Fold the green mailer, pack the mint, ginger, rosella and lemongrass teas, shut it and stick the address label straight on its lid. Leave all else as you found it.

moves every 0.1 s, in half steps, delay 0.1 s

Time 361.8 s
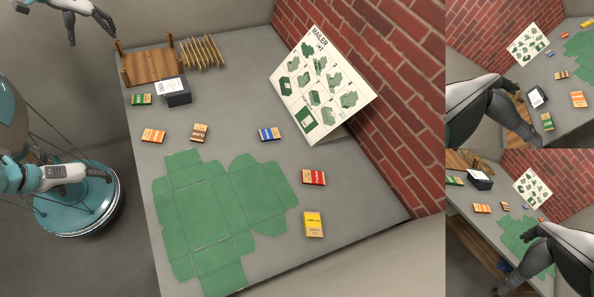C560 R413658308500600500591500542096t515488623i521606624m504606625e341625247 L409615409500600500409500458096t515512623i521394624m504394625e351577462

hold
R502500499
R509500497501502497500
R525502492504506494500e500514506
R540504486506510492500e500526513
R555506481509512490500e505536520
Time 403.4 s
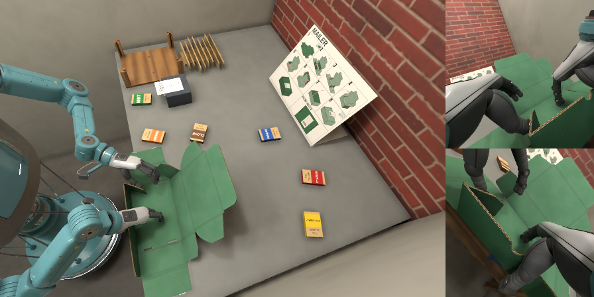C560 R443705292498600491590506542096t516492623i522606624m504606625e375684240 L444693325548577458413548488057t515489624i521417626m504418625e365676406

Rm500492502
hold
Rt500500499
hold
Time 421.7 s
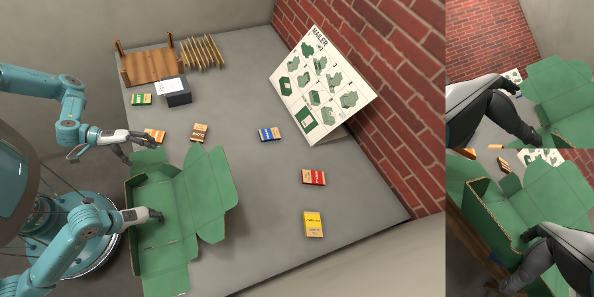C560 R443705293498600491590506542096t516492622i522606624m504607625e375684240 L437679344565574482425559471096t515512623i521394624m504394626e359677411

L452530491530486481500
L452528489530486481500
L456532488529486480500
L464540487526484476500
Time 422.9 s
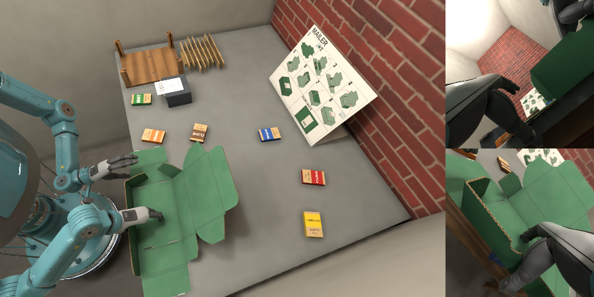C560 R443705293498600491590506542096t516492622i522606624m504606625e375684240 L428702343585543529459590486096t515512623i521394624m504394626e351688392

L528500507
L512498504
L502482506499502503500
L501464515498504505500
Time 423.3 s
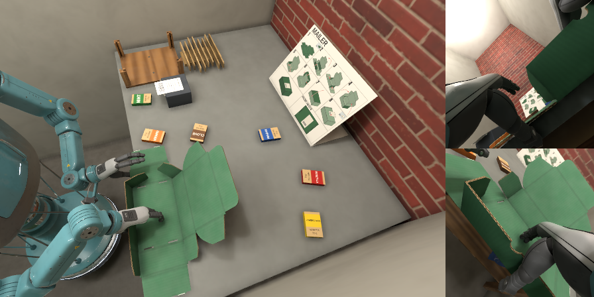C560 R443705293498600491590506542096t516492622i522606624m504607625e375684240 L431700344585544528458590486096t515512623i521394624m504394626e353687394

L501456534493506511500e502482554
L504454549489508517500e499474572
L509450550484512522500e500468574
L511448538481514525500e501464565
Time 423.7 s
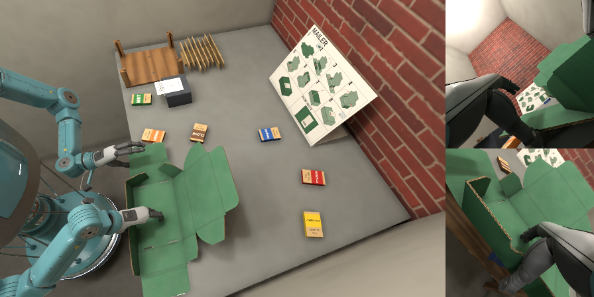C560 R443705293498600491590506542096t516492622i522606624m504607625e375684240 L431691352581556519447583482096t515514622i521394624m504394626e353682407

L516444522479516524500t500497501e509464550
Rm501491502 L521446506476516523500t500496501e519468536
Rm501490502 L524450490474516524500
Rm501489502 L529456480474516522500t501495501
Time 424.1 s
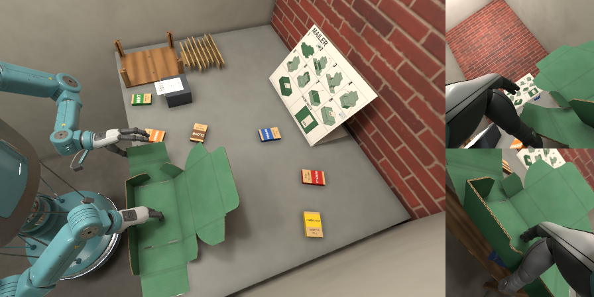C560 R443705293498600491590506542096t516492622i522606624m504609625e375684240 L434681353570571500431568476096t515513622i521394624m504394626e356676415

L536466475470516519500
Rm501488502 L542478475470516517500
L546488474467516515500t501497501
L544492474468514513500t501497501
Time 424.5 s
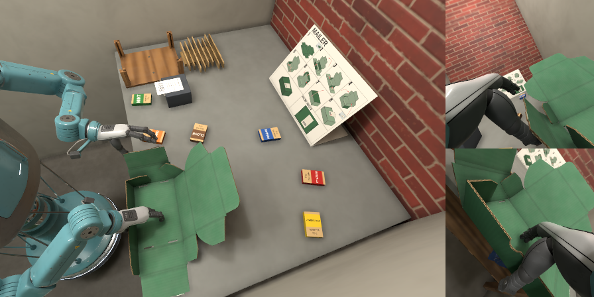C560 R443705293498600491590506542096t516492622i522606624m504608625e375684240 L442675347560577476420553472096t515510623i521394624m504394626e362672415

L530494483479508507500
Rm501488502
hold
Lt502499500
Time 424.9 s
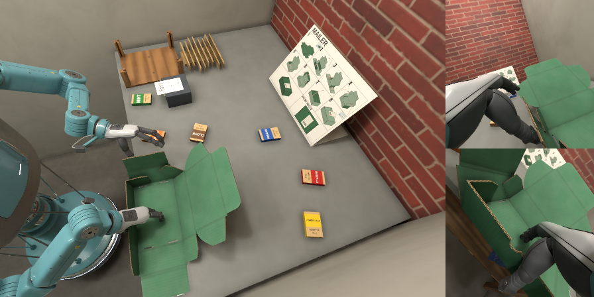C560 R443705293497600491590506542096t516492622i522606624m504607625e375684240 L445674345556576467417548470096t515508623i521394624m504394626e363671415

Rm501488503
Rm501488503
Lt502499500
Rm501488502
hold
Rm501488502
hold
Rm501488502
hold
Rt500500501
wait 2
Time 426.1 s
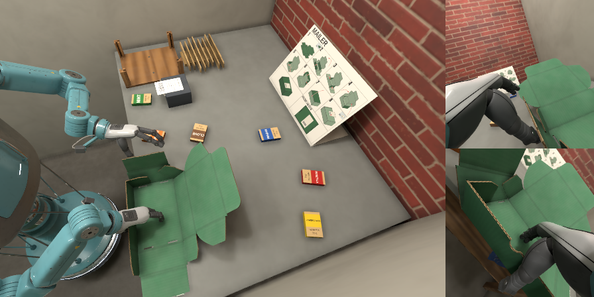C560 R443705293498600491590506542096t515491623i522606624m504607625e375684240 L445674345556576467418548470096t516508623i521394624m504394626e363671415

Rt501501500 Lt502499501
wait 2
Rt500501500
hold
Lt501500500
Lt501500499
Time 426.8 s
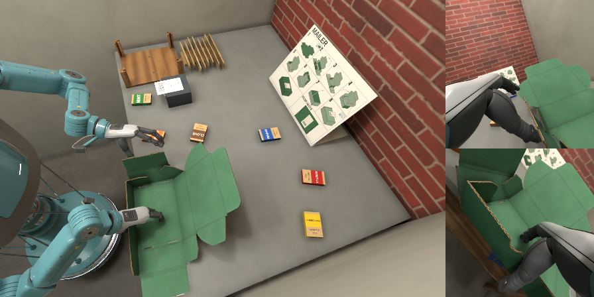C560 R443705293498600491590506542096t516492623i522606624m504606625e375684240 L445674345556576467418548470096t516508624i521394624m504394626e363671415

hold
hold
Rt499500500 Lt502499501
Lt501499501
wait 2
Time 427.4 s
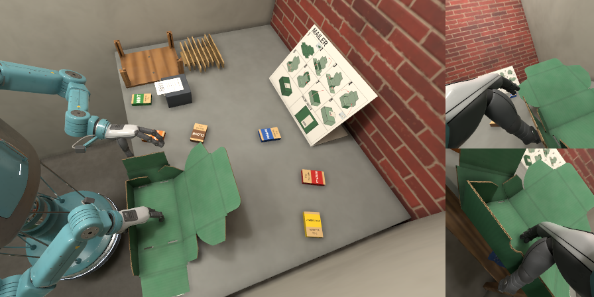C560 R443705293498600491590506542096t516492623i522606624m504606625e375684240 L445674345556576467418548470096t516507624i521394624m504394626e363671415

Rt500501500 Lt501499500
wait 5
Rm501488501
hold
hold
Rm501489502
Rm501490502 Lt500499500
Rm501491502
hold
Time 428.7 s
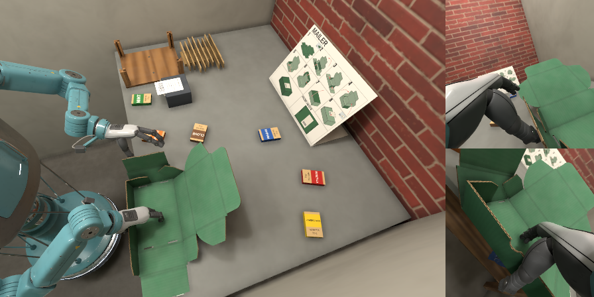C560 R443705293497600491590506542096t516492623i522606624m504605625e375684240 L445674345556576467418548470096t516507623i521394624m504394626e363671415

hold
Rm501492502
Rm501492503
Lt501499500
Rm501493503
Rm501493502 Lt502500500
hold
Rm501494502
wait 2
Rm501495501
hold
